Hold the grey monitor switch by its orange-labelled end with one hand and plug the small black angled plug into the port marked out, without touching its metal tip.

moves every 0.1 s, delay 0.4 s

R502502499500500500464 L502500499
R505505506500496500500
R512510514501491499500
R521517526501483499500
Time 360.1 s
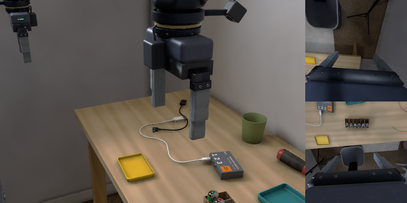C523 R510556359500600500541500409110e474473296 L408566486500600501458499591110e384470420

R528523537502476498500
R533528544503472497500
R533530544503471497500
R533533544503470497500
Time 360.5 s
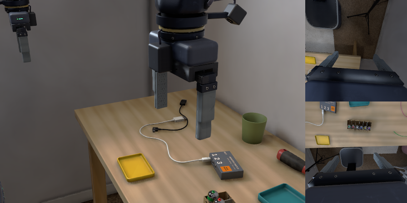C523 R513558363501600501550500413101e476474298 L407565486500600501458500591110e383470420

R533535544504470497500
R532537543505470498500
R531539541504470498500
R529541539504471499500
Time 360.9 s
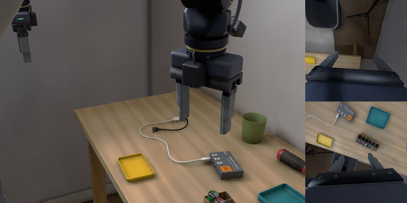C523 R525569381503600505580500440074e489484311 L408565486500600501458499591110e383470420

R528545537505470499500
R525546531504473499500
R520544525504478499500
R514536518503486500500
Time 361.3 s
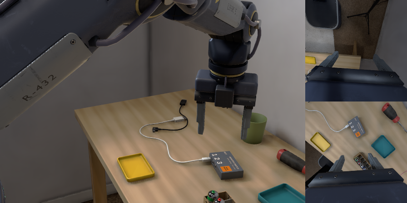C523 R538584398502599511598500479074e502501324 L407565486500600501458499591110e383470420

R510529511
R507518507501498499500
R504510504
R503505502
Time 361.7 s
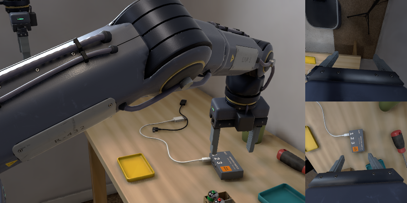C523 R546602410497599516599501515074e508524336 L407565486500600501458500591110e383470420

hold
hold
R502503501 L505502499500499501460
R502512503500501501500 L515505497499496502460
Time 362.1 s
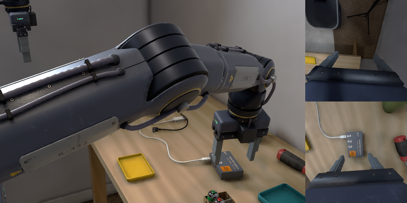C523 R548609413497598517598500518074e508533340 L407565485500600501458500591110e383469420

R501521504 L529509495498492503460
R502525504499501500500 L548515493496487505500
R502521503499501500460 L560520492495482506500
R502514502500501500460 L568523490495480507460
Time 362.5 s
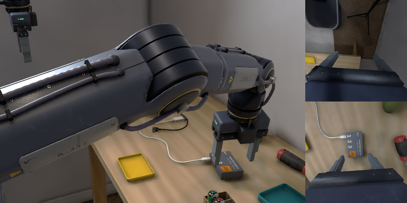C523 R548609413497598517598500518074e508533340 L408566485500600501457499590110e383470420

R503505501500501500460 L567523490495480507460
R503501500500500500500 L565523489494480506472
R502501500500500500460 L565524489494480505500
R502501500500500500460 L564526490493480504500
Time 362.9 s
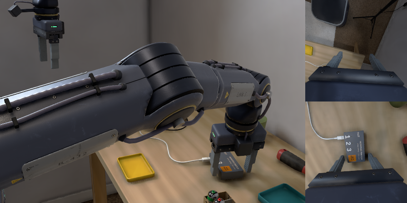C523 R547618414497599516599501516074e507539343 L428572483493600494439500579077e390474431

R499501501500497500490 L565529490493479504500
R485501506499483500490 L563531491493479504500
R471501510499470500490 L563533491492480503500
R470502510499470500500 L560536492492480502500
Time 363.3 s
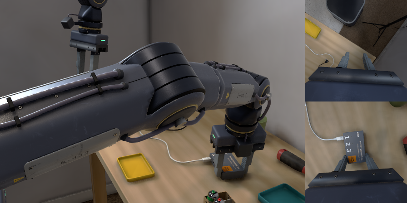C523 R547618414497599517599500516054e508539343 L456582478487598483419500558042e410485444

R478502507499477500500 L558539492492480502500
R489502503499489501500 L548539493494483501500
R497502501500496501500 L539538495495488500500
L527532497497493499500
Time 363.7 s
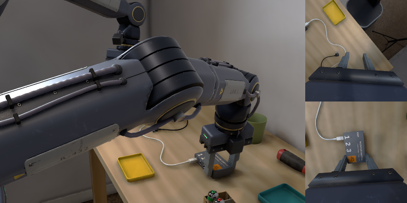C523 R539618417493599514590500543054e507537343 L482594475489594468405500532042e432503451

R501502500500500500500 L517524499
L509514500
L504507500
L502503501
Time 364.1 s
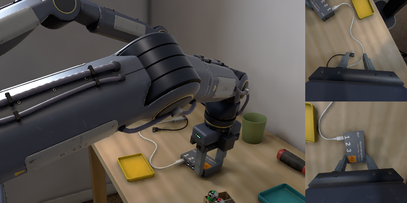C523 R535618418491599512583501556054e506536344 L500610472494590458401499511042e447526452

L502503501
L502502501
hold
L501502500500500500482
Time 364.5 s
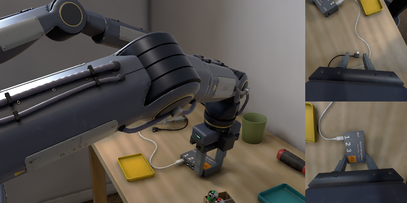C523 R535618418491599512583500556054e506536344 L503615471496590457400500510042e450533452

L501503501
L501504502
L501506502501501500500
L501506502
L501506502500501501500
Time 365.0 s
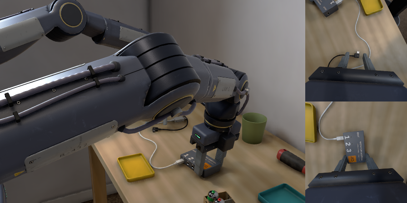C523 R535618418491599512583501556054e506536344 L503615471496590457400500510042e450534452

L501505502500501501500
L501505501
L502505500
L502505500
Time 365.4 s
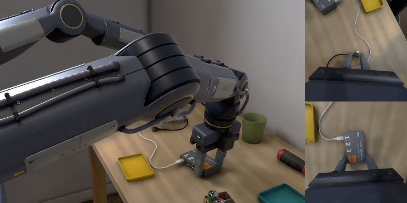C523 R535618418491599512583501556054e506536344 L503617472496591458401500511024e450535452

hold
L501503500
L501504500
L502501500
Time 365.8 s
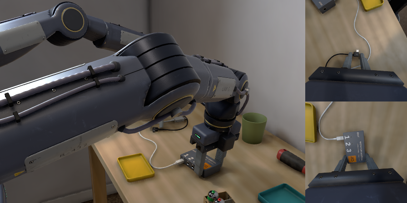C523 R535618418491599512583501556054e506536344 L503618473495591458401500512024e451537452

hold
hold
hold
hold
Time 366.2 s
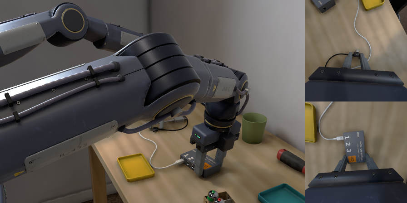C523 R534618418491599512583500556054e506536344 L503619473495591458401500512024e451537452

hold
L501501500500500500476
L501502500
hold
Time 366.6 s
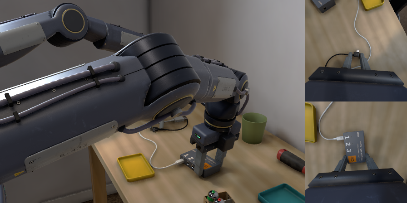C523 R534618418491599512583501556054e506536344 L503619473495591458401500512024e451537452

hold
hold
hold
L504495496500495500500
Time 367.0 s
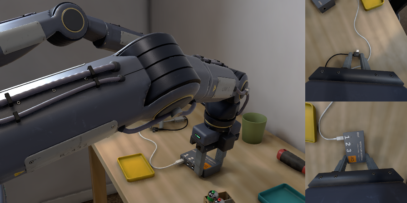C523 R534618418491599512583501556054e506536344 L503619473495591458401500512022e451537452

L508489490500489500500
L516486479500482500500
L522490468500477500500
L526496462500474500500
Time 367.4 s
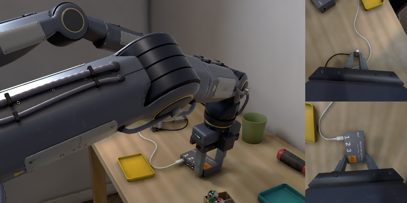C523 R534618418491599512583501556054e506536344 L503618473495591458401500511016e451537452

L526502462500473500500
L527506461500473500500
L526509463500475500500
L521509469500482500500
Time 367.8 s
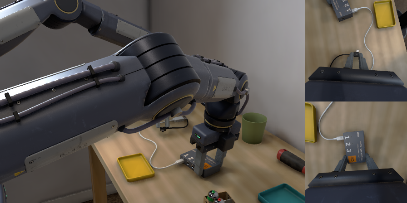C523 R534618418491599512583501556054e506536344 L509613462507591459401500483016e449526450

L517507477500489500500
L511505487
L506504493
L504502497
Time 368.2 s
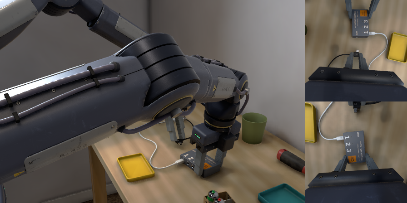C523 R534618418491599512583500556054e506536345 L519616446521591464414500448016e451517444

hold
hold
L502502499
hold
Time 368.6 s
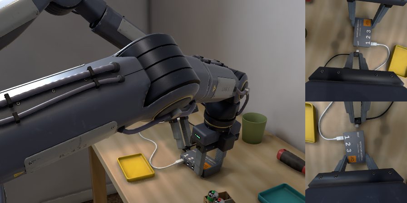C523 R534618418491599512583501556054e506537345 L523617441524591466418500443016e454516441

hold
hold
hold
hold
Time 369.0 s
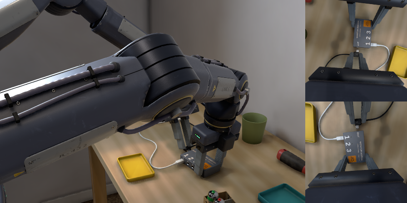C523 R534618418491599512583501556054e506537345 L523617441524591465418500443016e454516440

L503503500
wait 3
L503501500
L504500499
L504501498
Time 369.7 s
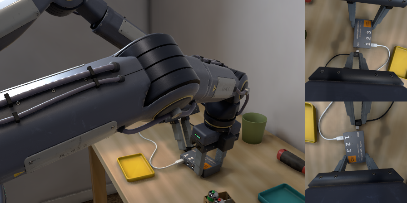C523 R534618418491599512583501556054e506537345 L524617441524591465418500443016e455517440

hold
L502502499
hold
hold
L502501500
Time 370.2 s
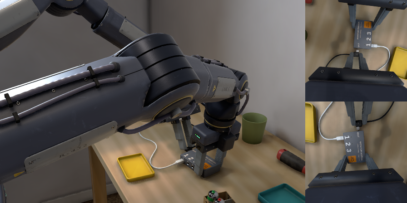C523 R534618418491599512583501556054e506537345 L524617440524591465418500443016e455517440

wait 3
L502502499
L502502498
L502502497
hold
L503502498
L504502497
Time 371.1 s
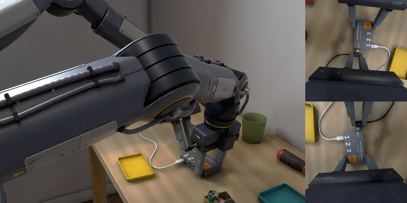C523 R534618418491599512583501556054e506537345 L524617440524591465418500443016e455517440

L504502496
L505502496
L504502496
hold
